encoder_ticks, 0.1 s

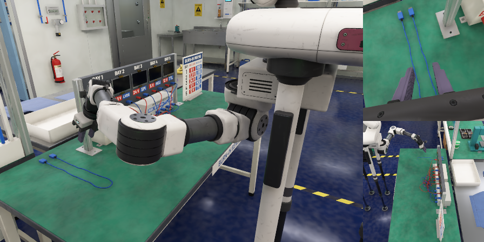R joints -78 99 86 113 -83 -64 -36, 776 152 163, 51 -4 -86, -6 -100 1, 34. Torso joints 606. Base. Camera 31 695 587, 48 -78 -39, -85 -52 -1
1160,3179,3025,3332,1101,1318,1642,34,606,0,0,2048

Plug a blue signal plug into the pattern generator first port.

1208,3150,3064,3281,1147,1334,1628,34,606,0,0,2048
